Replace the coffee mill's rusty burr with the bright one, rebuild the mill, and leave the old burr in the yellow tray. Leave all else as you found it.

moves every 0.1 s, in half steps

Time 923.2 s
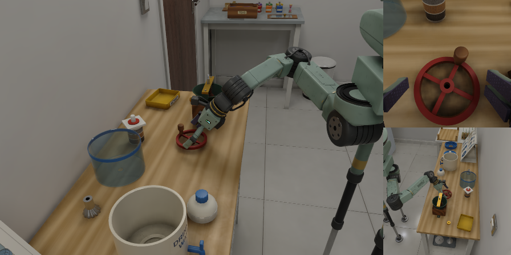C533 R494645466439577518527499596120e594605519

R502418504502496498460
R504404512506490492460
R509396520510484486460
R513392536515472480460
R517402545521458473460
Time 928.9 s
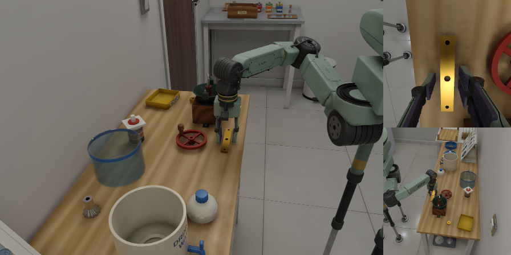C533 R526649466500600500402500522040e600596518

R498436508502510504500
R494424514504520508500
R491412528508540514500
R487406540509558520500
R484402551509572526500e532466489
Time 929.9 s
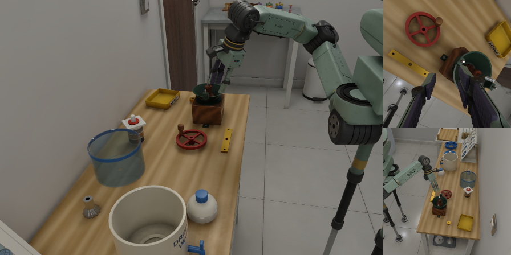C533 R520606486471593521468470590040e611582514

R482442557491574544500e522506503
R482454555487570546500
R482470555484568549500
R484490555484564549500
R486524548483554545500
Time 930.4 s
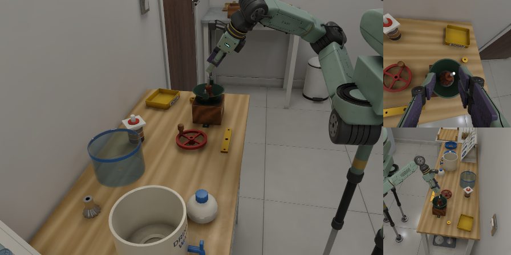C533 R515595501452580535538483591040e619584515

R487554538485544538500
R493574522489526524500
R496582510494514512500
R500574504
R500558500
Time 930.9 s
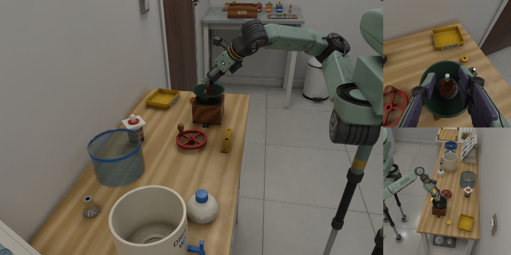C533 R513613507445573541560500580040e625595518

R500550500
R500542500500500500474
R500524500
R502508500
hold
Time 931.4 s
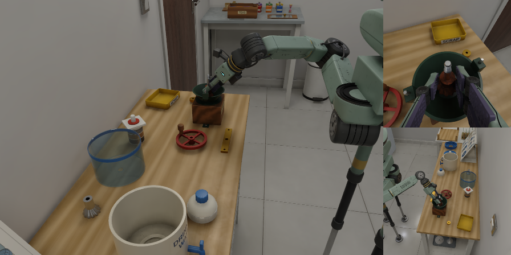C533 R513621507445573541560500580026e626599519

R500500500
hold
hold
hold
hold
hold
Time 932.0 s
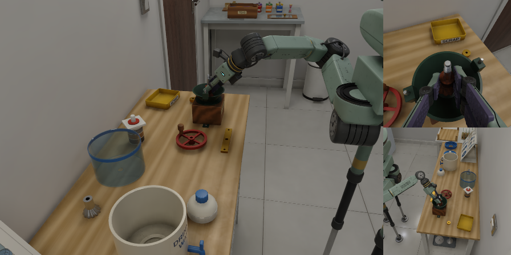C533 R513621507446573541560500580022e626599519

R500480500
R500460500
R500442500
R500434500
R500432500
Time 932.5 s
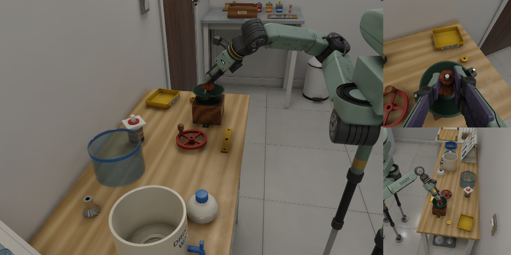C533 R514609507446573541560500580022e625594518

R500434500
R500434500
R498436500
R490452508500496500500
R477474519500492500500
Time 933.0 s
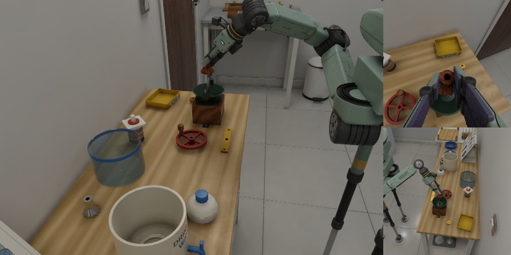C533 R512594508445574540558500581022e622587516

R455502535500486500500
R435524548500482498500
R426540554498478498500
R424548556500478500500
R426552556500478500500
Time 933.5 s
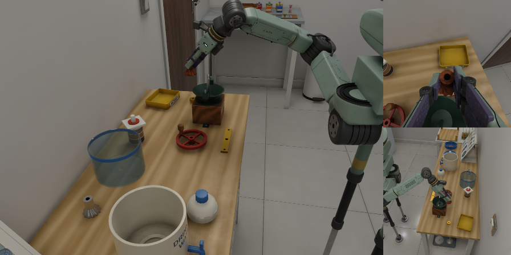C533 R495602521441575529544500590022e613594519

R426554556500478500500
R426558556500476502500
R426560554502478504500
R428560554502478504500
R430560552502478502500
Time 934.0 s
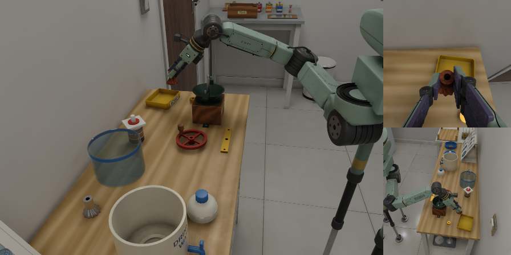C533 R476617535435575516524500597022e600606521

R434562552502480504500
R437562548502482504500
R455550533500488504500
R471536521500492502500
R486518510502496502500
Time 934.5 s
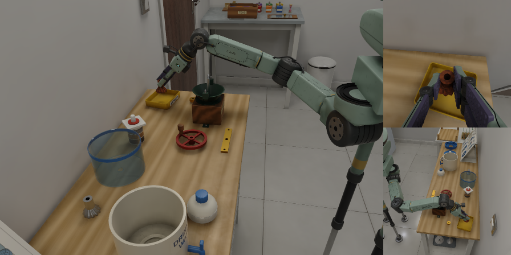C533 R464630545433573508512500599022e588615519

hold
hold
hold
hold
R500514500
R500528500
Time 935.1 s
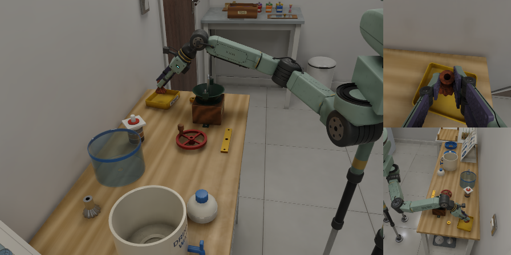C533 R464631545432573509512499599022e588616519

R500540500
R500542498
R500540500
R500530500
R502518500
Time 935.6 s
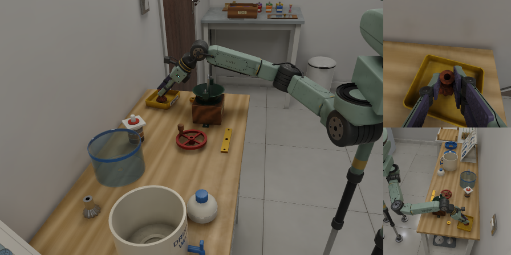C533 R463642545432573509512499599022e590622520

R502506500500500500518
hold
hold
hold
hold
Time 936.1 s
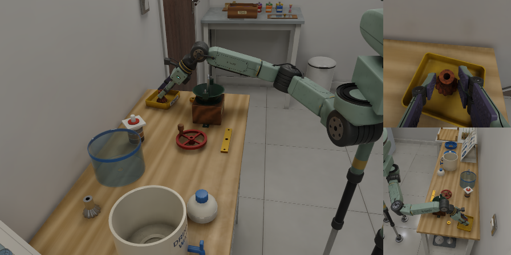C533 R464642545432573509512499599040e590622520

hold
hold
hold
R500478500
R500456498500500500506
R498438492
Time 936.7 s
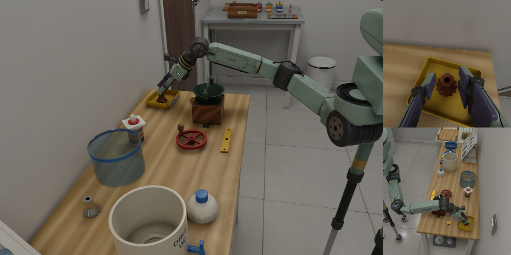C533 R464636544432573509512499599041e589620520

R495438480500498500500
R489438452500496500500
R484442422500494500500
R479448403500494500500e478476491
R479456399500494500500
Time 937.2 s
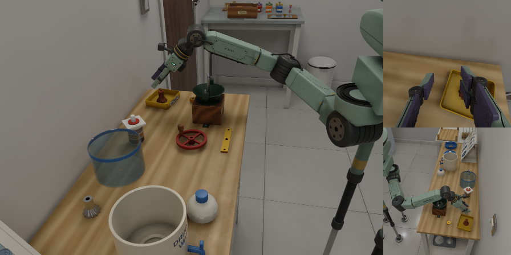C533 R460622528432573506508499600046e586612518

R477460393498494500500
R479462391498492500500
R479468391500492500500
R477472395500492500500
R477474389500492500500
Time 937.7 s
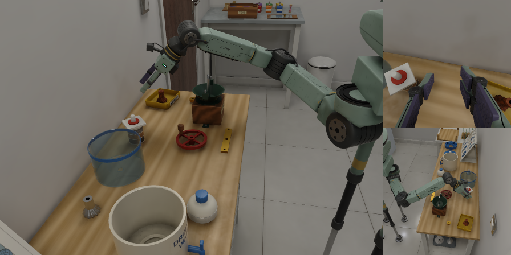C533 R454613500432573501502500600046e578605514

R477476391500492500500
R477478389500492500500
R477478389498492500500
R479482389498494500500
R477484389500494502500
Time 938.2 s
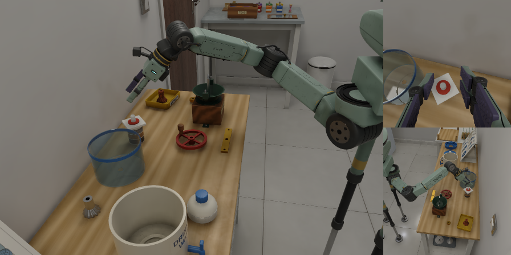C533 R448607470432573497496500600046e567598507

R476488387500492502500
R477490389500492502500
R477492389498492500500
R477492391498492500500
R477496389500492502500
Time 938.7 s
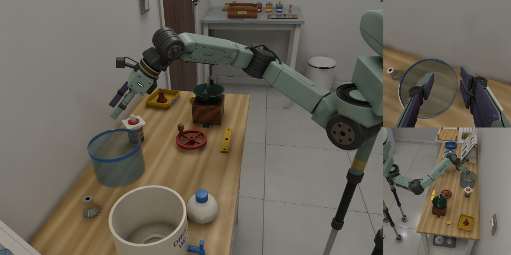C533 R441605441432573492488500599046e554593495

R476502387500492502500
R477506389500494502500e450500444
R479510389500494502500
R479518391500492502500
R477526389498492502500
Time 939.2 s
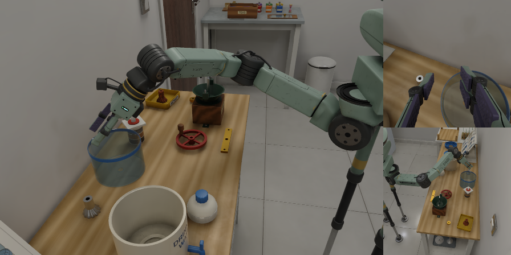C533 R435608412431572488482500598046e541592480

R477538397498494502500
R481550401500494502500
R483568418500494502500
R488580436
R493570464500498502500
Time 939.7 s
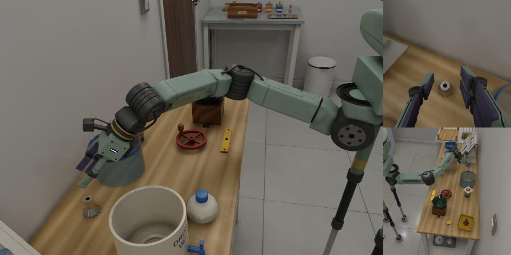C533 R430624391431571485478500598046e532598466

R497554482
R500528498
R500510502
hold
hold
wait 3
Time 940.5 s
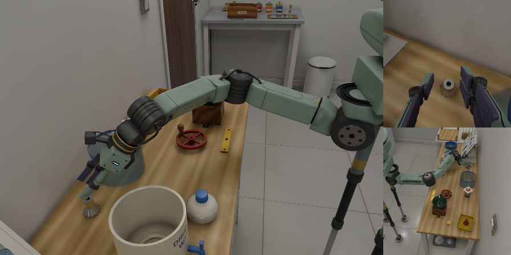C533 R430629390431571484478500597046e531601466

R500500502
hold
hold
hold
R496518502
R492536504
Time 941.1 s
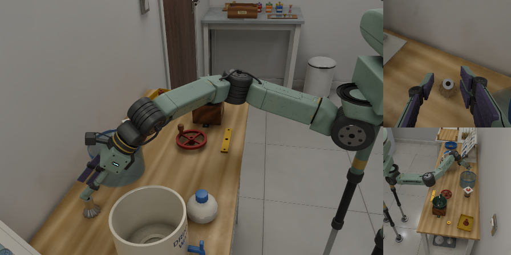C533 R430631390431571484478500597046e531602467

R494550504
R498550502
R500544500
R500538500
R500524500
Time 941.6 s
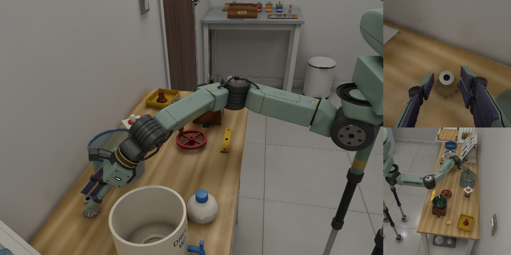C533 R429643391431571484478500597046e531608468

hold
hold
R500500498500500500467
hold
hold
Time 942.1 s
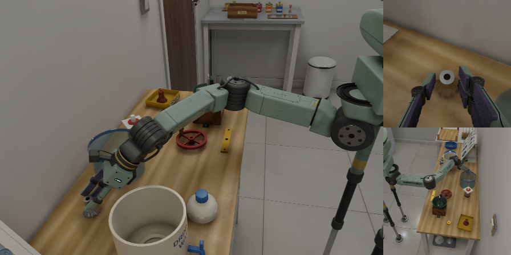C533 R429643390431571484478500597036e531608468

hold
hold
hold
hold
hold
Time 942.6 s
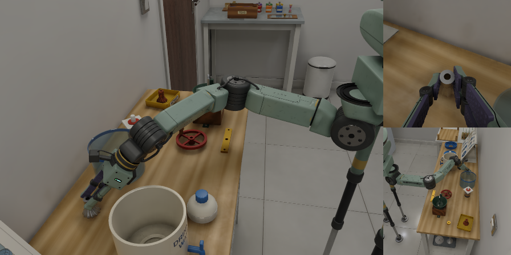C533 R429643391431571485478500597022e531608468

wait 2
R500480500
R502456502
R504426506
R508410512500502500500
R515402524500504498500
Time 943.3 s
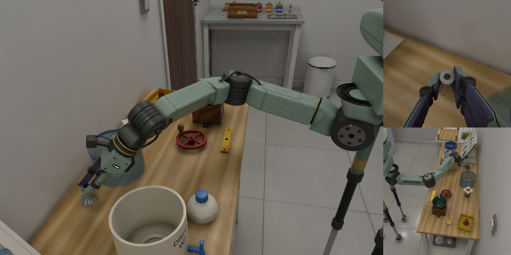C533 R430630392431571485478500598022e532602468

R525400535500508498500
R536408549500510498500
R542416561500512496500
R548430569500514496500
R552438574500516496500
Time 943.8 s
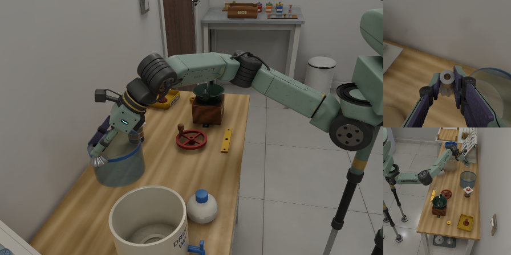C533 R439607405432573491487501599022e539590475

R556448578500518496500e537482547
R559452586500518494500e534500549
R561462588500520496500e540496551
R561468588502520496500e548490553
R565472590502520498500e554486552
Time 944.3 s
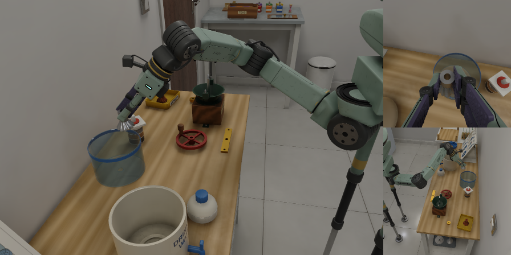C533 R455596426433575502503501600022e550586488

R565476592502520496500
R563482592500520498500
R565484592500520498500
R565488594502520498500
R565488594502522498500
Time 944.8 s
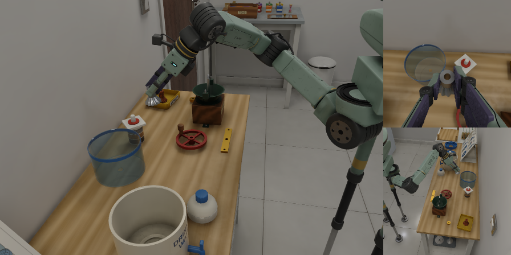C533 R472591449436575513520500598022e567584501

R567492594502522500500
R565496592502520500500
R565498594500520502500
R565500592500520502500
R567502592502522502500e583508531
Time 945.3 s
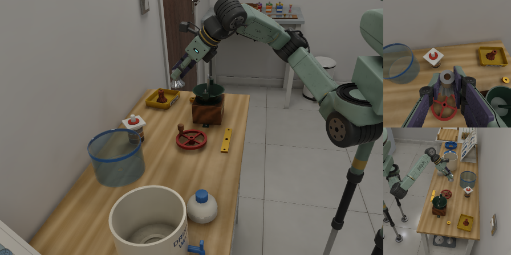C533 R489590473438574525538499593022e586586511

R567504594502522502500e585510527
R565506594502520502500
R565508592502520504500
R563510586502520504500
R561512582502518504500
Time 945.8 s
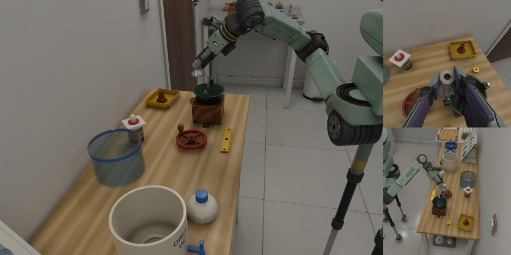C533 R506591497442572538554499584022e607591518

R546516565502514502500
R529516543502510502500
R515510522
hold
hold
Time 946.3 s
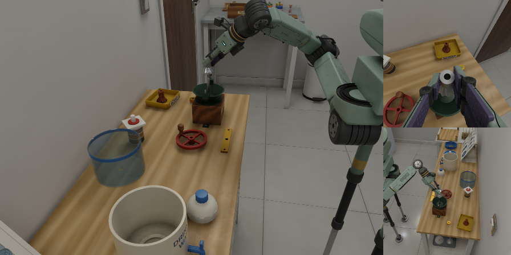C533 R513594507444571543560499580022e617596519

hold
hold
R500512500
R502526500
R502538500
R500546498
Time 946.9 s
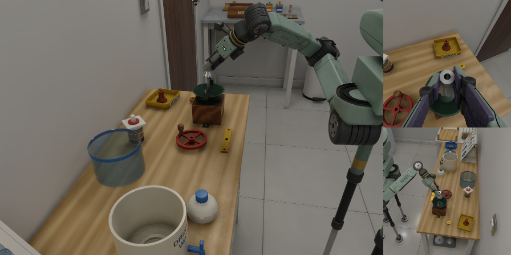C533 R514599507444570543560499580022e618599520

R500558498
R500566500
R500568500
R500568500
R502554500
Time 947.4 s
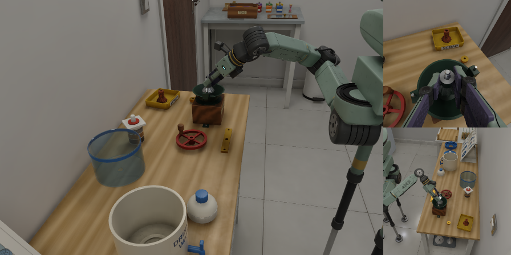C533 R513616507443570543560499580022e621608522

R502536500
R502518498
R500506500
hold
hold
